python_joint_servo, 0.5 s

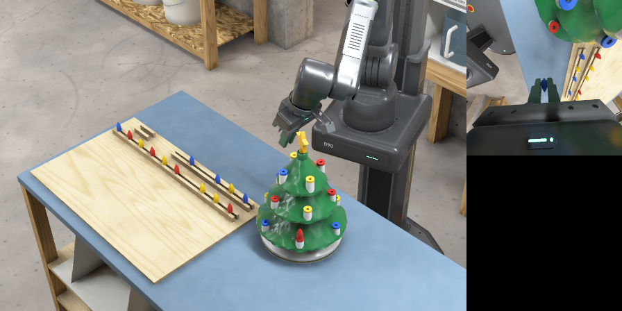R joints -10 22 104 -20 65 127, 435 -70 156, -9 -34 -94, 96 -28 1, 12. Torso joints 479. Base. Camera 1756 582 1298, -67 -41 -63, -49 87 -4
arm.servo_j([-0.167, 0.382, 1.810, -0.357, 1.132, 2.208])
arm.gripper.move(0.012)
torso.move(0.479)
base.move(0.000, 0.000, 0.000)

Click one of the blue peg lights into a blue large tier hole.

arm.servo_j([-0.452, 0.398, 1.688, -0.287, 1.288, 2.345])
arm.gripper.move(0.000)
